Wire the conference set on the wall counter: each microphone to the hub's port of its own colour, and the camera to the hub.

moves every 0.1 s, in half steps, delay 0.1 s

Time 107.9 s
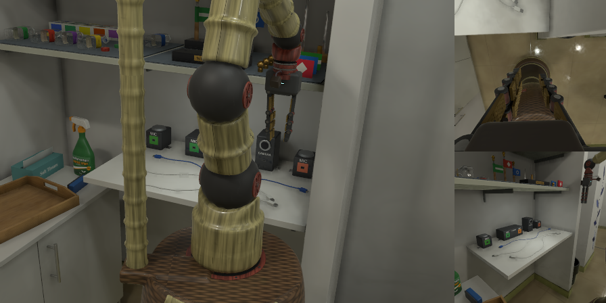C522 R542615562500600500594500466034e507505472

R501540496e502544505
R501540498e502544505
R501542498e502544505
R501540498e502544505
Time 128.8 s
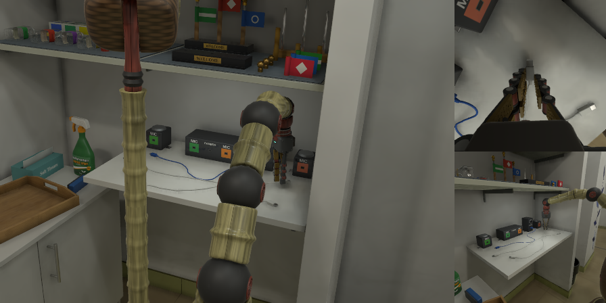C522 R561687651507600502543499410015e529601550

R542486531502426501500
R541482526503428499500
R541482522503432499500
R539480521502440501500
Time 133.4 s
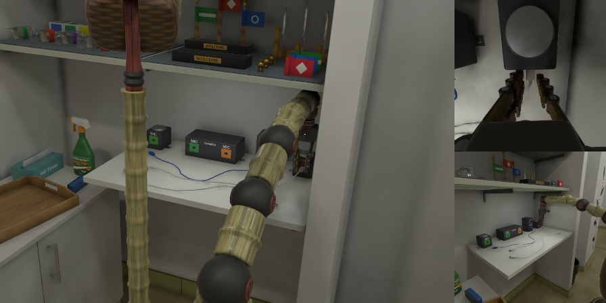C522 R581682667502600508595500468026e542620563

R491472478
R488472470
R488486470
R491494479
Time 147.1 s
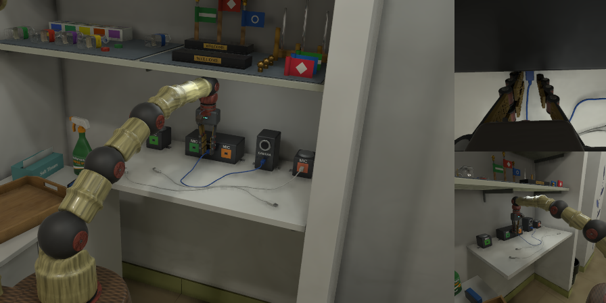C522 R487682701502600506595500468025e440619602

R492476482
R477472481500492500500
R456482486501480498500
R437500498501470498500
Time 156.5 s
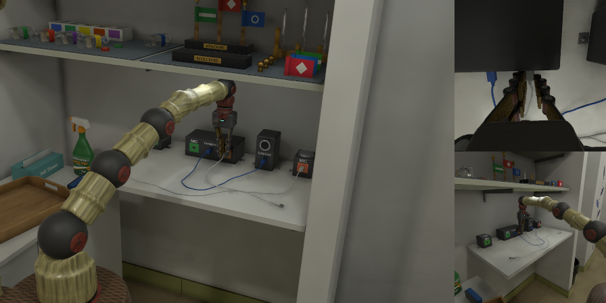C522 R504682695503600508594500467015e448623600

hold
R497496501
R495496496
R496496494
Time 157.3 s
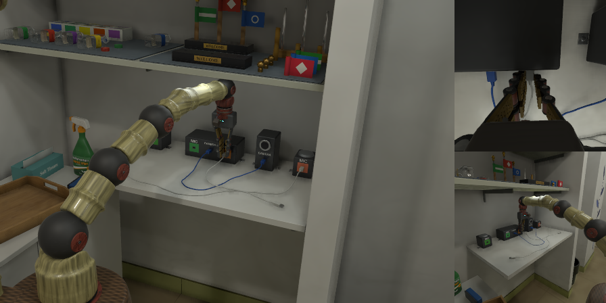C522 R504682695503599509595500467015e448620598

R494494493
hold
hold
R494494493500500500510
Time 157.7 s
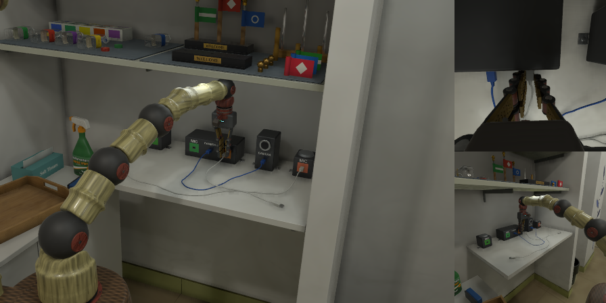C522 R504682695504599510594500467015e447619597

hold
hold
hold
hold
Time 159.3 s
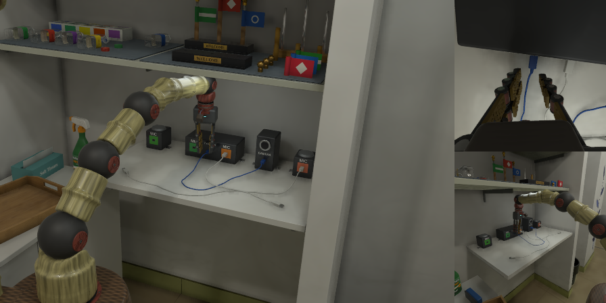C522 R482679698502599510599500485034e437609595

R413520521502478501500
R403518519502476501500
R396516514502476501500
R393518505502476501500
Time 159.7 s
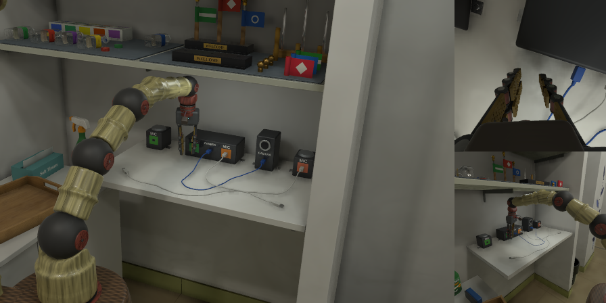C522 R460685703500599511600500503034e426606596

R394516492502474501500
R395512478500474500500
R399504462500474500500
R405498447501472503500
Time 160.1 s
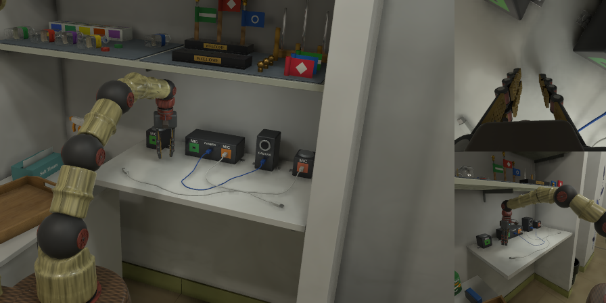C522 R437688699499599511597499522034e415598590

R415490431501472503500
R425486420499474502500
R434486413499474502500
R442490405499474502500
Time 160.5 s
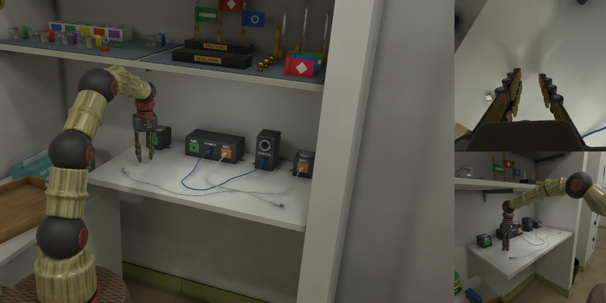C522 R420687683496599512591499542034e407587575

R451492404499478502500
R461494410499482502500
R472496427
R481498448
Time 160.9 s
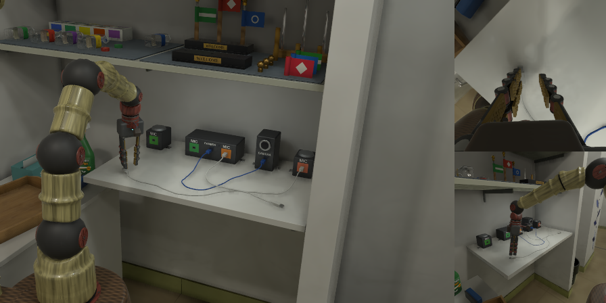C522 R411686665494599512585499553034e403579559

R491498473
hold
hold
hold
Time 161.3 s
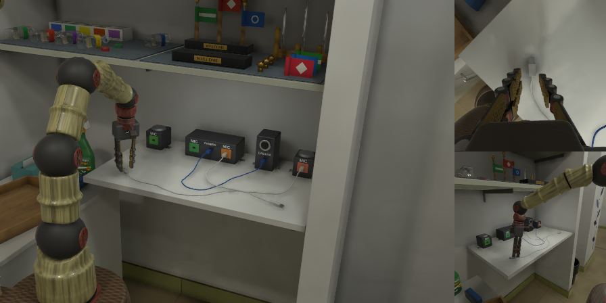C522 R409686662494599511585500553034e403578557

hold
hold
R504496500
R506496500
hold
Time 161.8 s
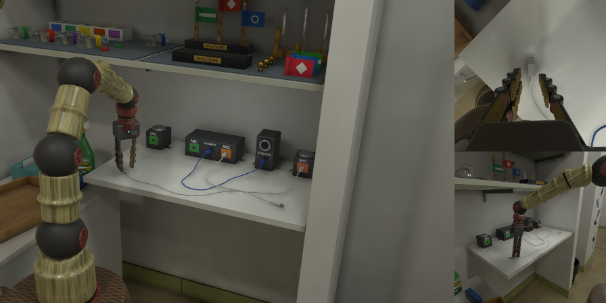C522 R410686662494599511585500553034e403578557

hold
hold
R502504501500500500491
R501510503
R501516503
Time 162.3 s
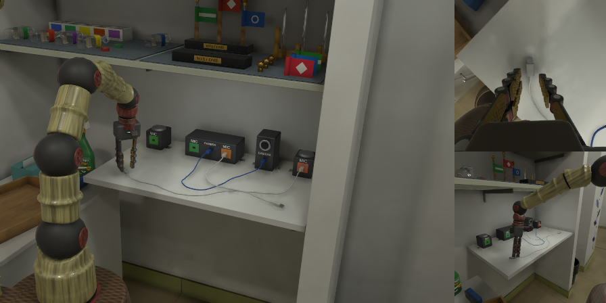C522 R410687662494599510585500553034e403578558

R501516498
R501516496
R501510496
hold
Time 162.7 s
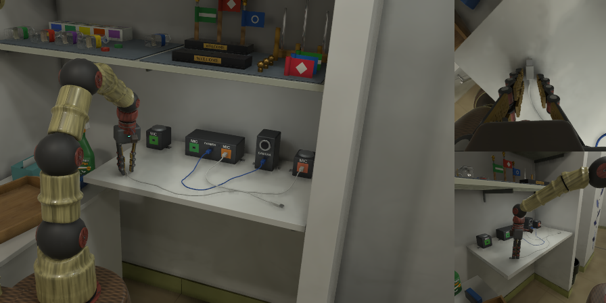C522 R410691663494599510585500553025e403579560

hold
R501498498502500501475
hold
hold
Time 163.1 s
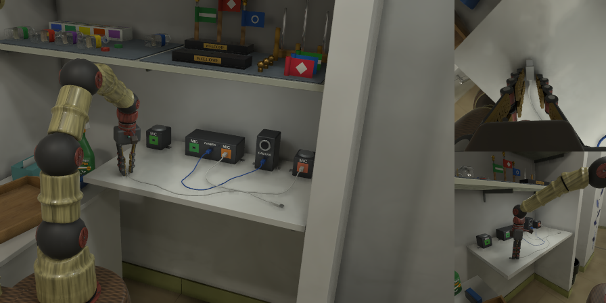C522 R410692663493599511585500553016e403579559

hold
hold
hold
hold
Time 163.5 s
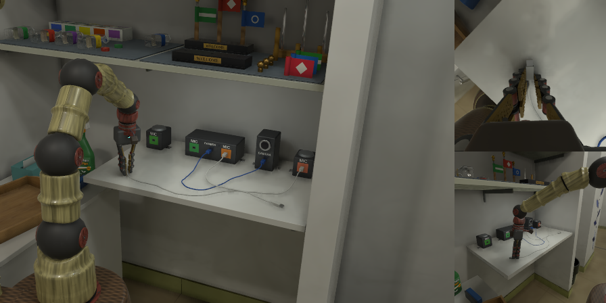C522 R410691663493599511585500553015e403579559

hold
R503482503500504500500
R505470515500512500500
R508468546500528500500
R510480574500544500500
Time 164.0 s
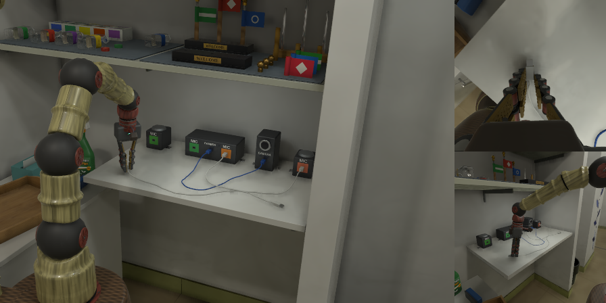C522 R410688665494599512588500547015e403579560

R514488593500552500500
R518494594500556500500
R519496593502556501500
R519498591504556500500
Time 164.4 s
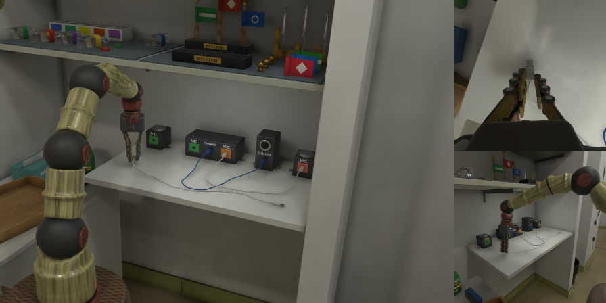C522 R413686685499599511600500510015e404586574

R519498591503556499500
R519496591503552499500
R522486589503534499500
R523474581502516501500
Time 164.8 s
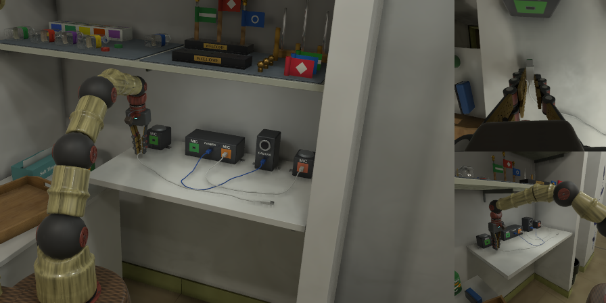C522 R418686708504599511595499470015e405602596

R519472563
R514480542
R507486520503500499500
hold
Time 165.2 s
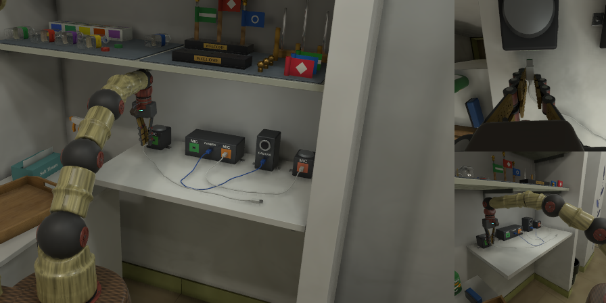C522 R421682719504599511594500467015e407612605

hold
hold
hold
hold
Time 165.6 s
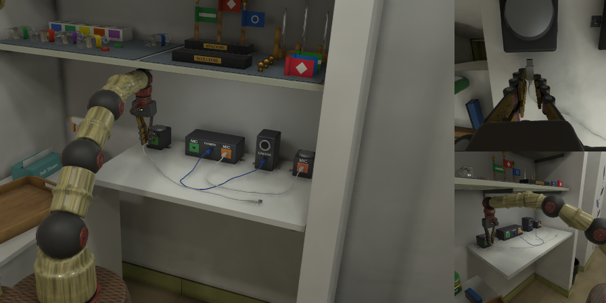C522 R421682719505599512594499467015e407612605

R501498496
R501498496
R501498496
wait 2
R505496504
R510498512
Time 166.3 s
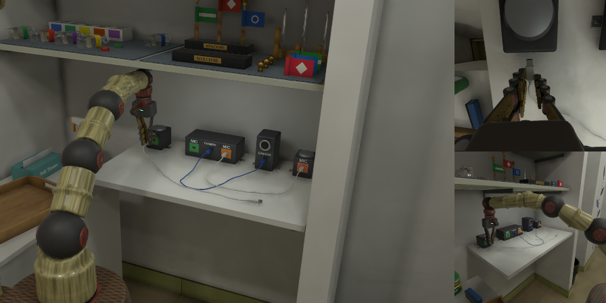C522 R421682719505599512595500467015e407612605

R510500512
R507500509
R506494507
R505494508
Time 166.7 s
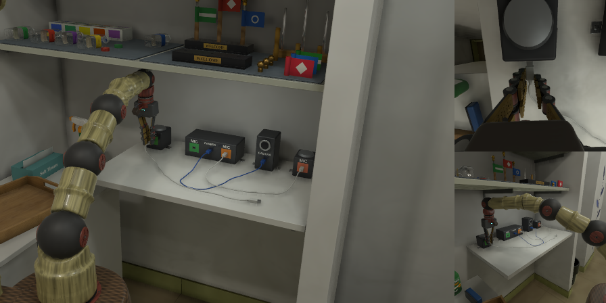C522 R422682722504599511595499467015e408617609

R505496508
R505496508
R507496511
R507496511
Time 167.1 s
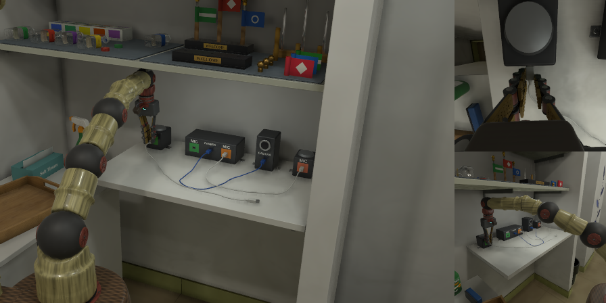C522 R423682724504599511594499467015e409622612

hold
R505498504504500500500
hold
hold
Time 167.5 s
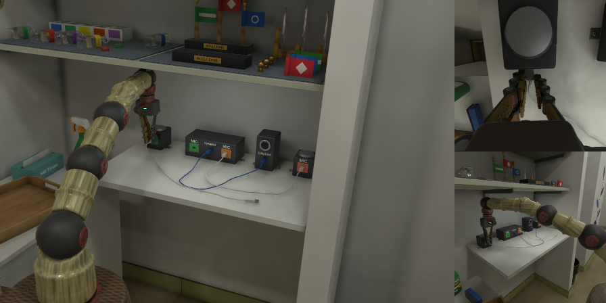C522 R423682724504599511594500467015e409623613

R503498499
R500498494
hold
R500496494
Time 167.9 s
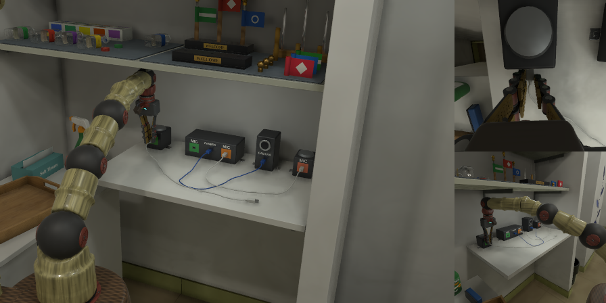C522 R423682724504599512595500467015e409621612

hold
hold
hold
R500496494500500500510
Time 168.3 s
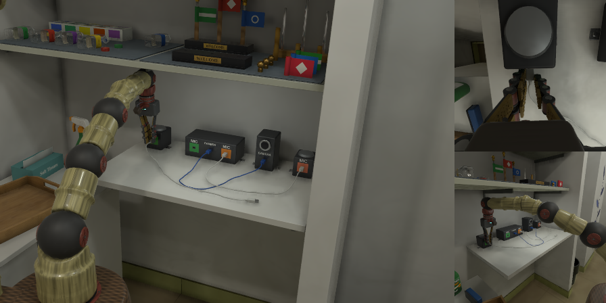C522 R423682724505599512595500467015e408619611

hold
hold
hold
hold
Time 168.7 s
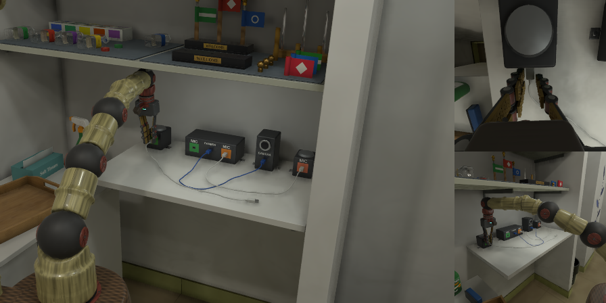C522 R423682724505599512595500467025e408619611

hold
R502496494500500500509
R497482484
R496474471
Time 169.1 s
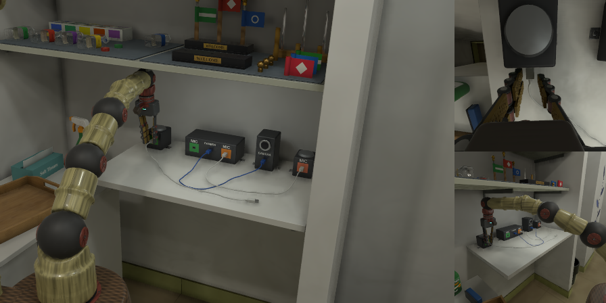C522 R423681723505599512595499467034e408618610

R505488446500508500500
R519516428499516502500
R532534422499520502500
R540536423499522502500
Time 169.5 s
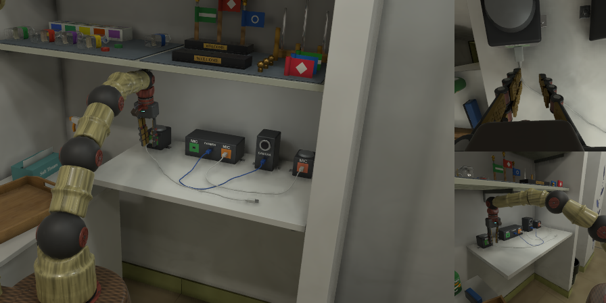C522 R425682712505599512592500460034e408607601

R547528420497524501500
R554514409498528499500
R558500402498530499500
R561490401497532501500
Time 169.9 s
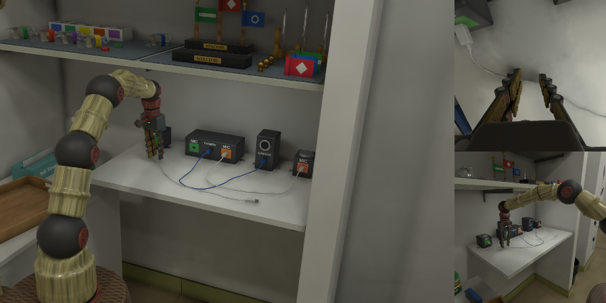C522 R435688694507599510583500444034e411596588

R562488404497532501500
R564492404497532501500
R566492403497532501500
R568490404497532501500
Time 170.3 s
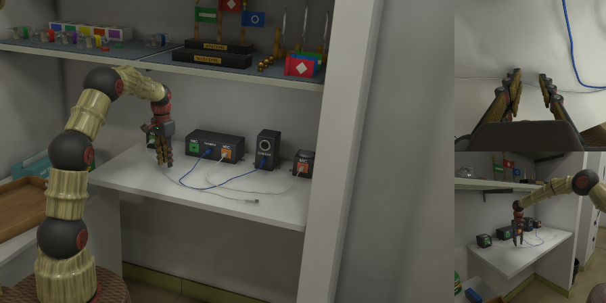C522 R449687674508599508567501426034e414586573

R570490407497532501500
R572490412497532501500
R580490419497532501500
R588488431497532501500
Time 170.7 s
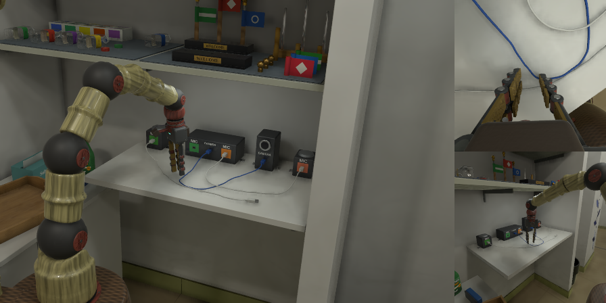C522 R466685652508600505545501410034e419580559

R598486456498532499500
R606486480498532499500
R610492486497532501500
R611498478497530501500
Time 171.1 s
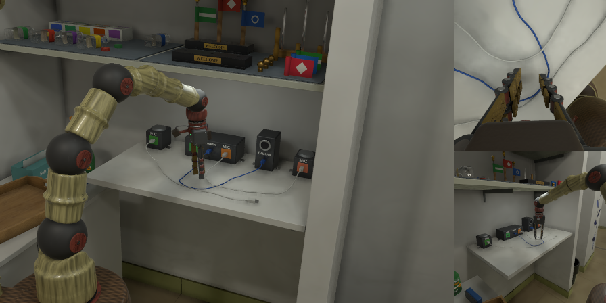C522 R488683645507600502522500402034e428582560

R604500458500530500500
R595500440501532498500
R589502429501532498500
R585502427500530500500
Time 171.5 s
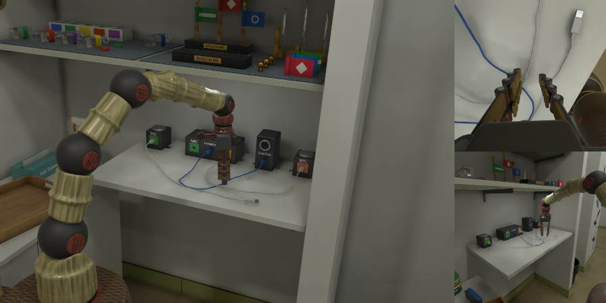C522 R510684634507600500499500400034e438585559

R581504428500524500500
R571504431498516499500
R554502443498508499500
R536498460
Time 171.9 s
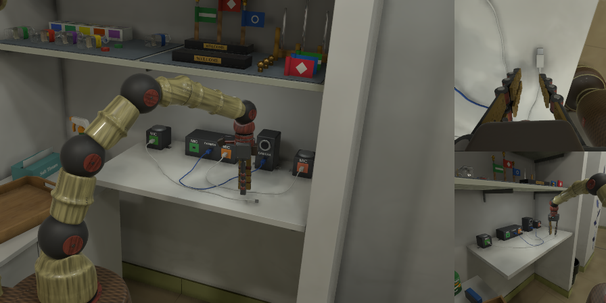C522 R526686620505600499485500401034e445587555

R517498479
hold
R498496499
hold
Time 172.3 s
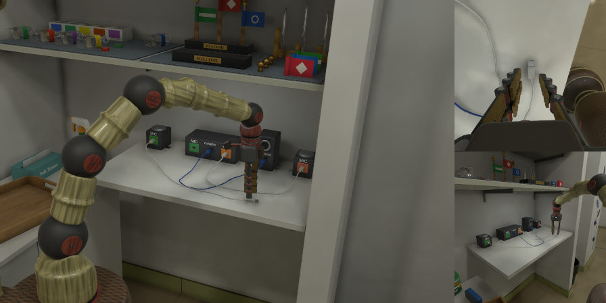C522 R528686617506600499485500401034e446587554

R497498497501502498491
R493502495
R489508494500502500500
R491514496500502500500
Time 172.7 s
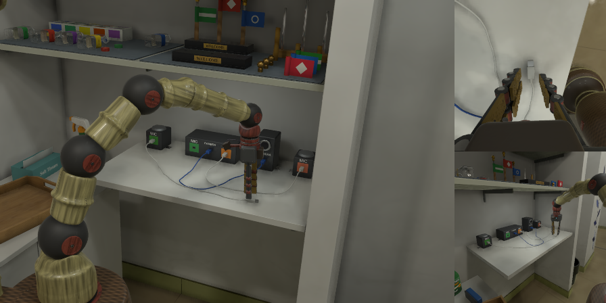C522 R528687617506600499484500401034e446586554

R494520498
R498516499
R498510499
hold
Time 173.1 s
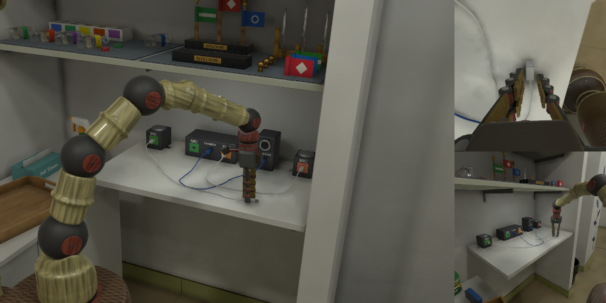C522 R527692617506600499484500401025e446587554

hold
R499496497500500500475
hold
hold
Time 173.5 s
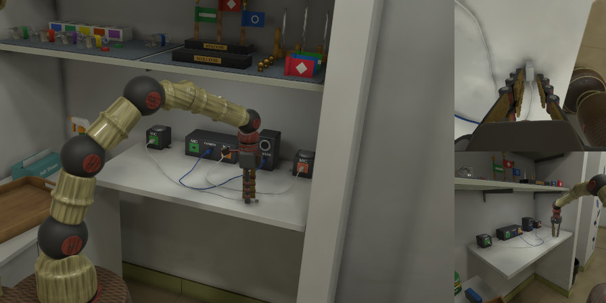C522 R527692617506600499484500401025e446587554

hold
hold
hold
hold
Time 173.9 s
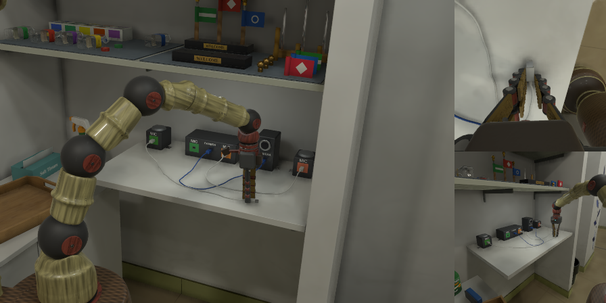C522 R527692617506600499484500401015e446587554

hold
hold
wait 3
R494494500
hold
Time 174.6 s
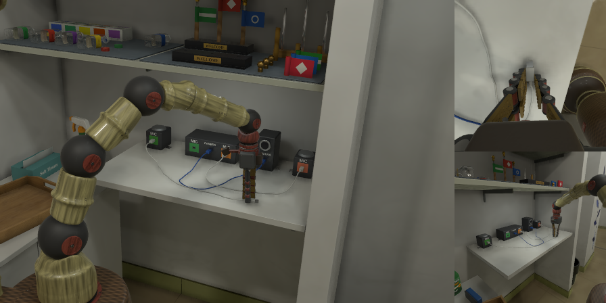C522 R527692617506600499484500401015e446587554

hold
R498496499
hold
R498494499
R494482500500498500500
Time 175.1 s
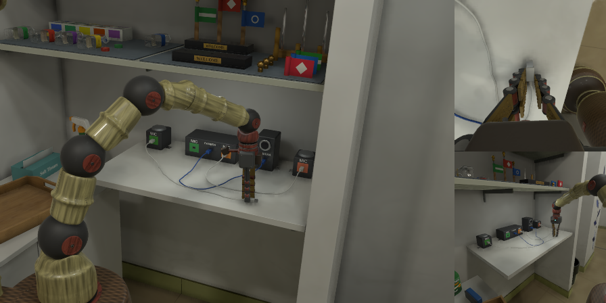C522 R527692617506600499484500401015e446587554

R488470504500494500500
R463466518501482498500
R438472534500466500500
R420480542500456500500
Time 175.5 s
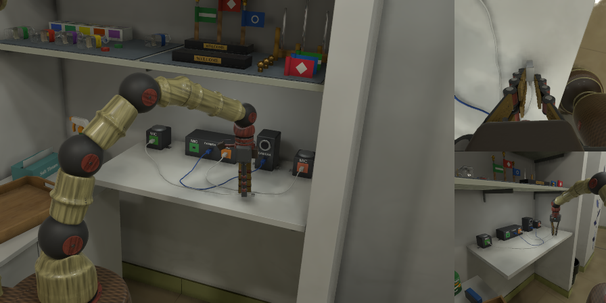C522 R522687620507600500493500400015e443585553

R416490547500452500500
R417494550500450500500
R417494550499450502500
R416494552501452503500
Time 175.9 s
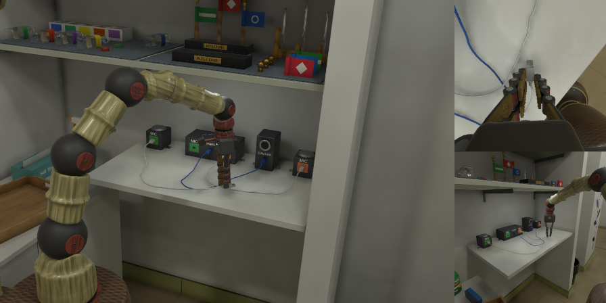C522 R502685632507600501534499406015e432582555

R418496552501452503500
R419496555501452503500
R421496558502452501500
R424494559500452500500
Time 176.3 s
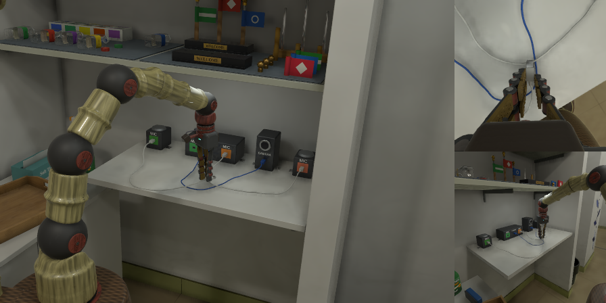C522 R485685644505600504565500424015e427581558

R425494562500452500500
R428496565501452503500
R431496568501452503500
R438500573502456501500
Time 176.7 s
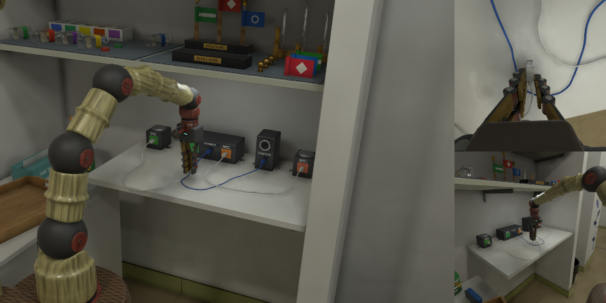C522 R471684657503600505585499448015e423582563

R442508579502464501500
R453514591502480501500
R464516602
R489510609
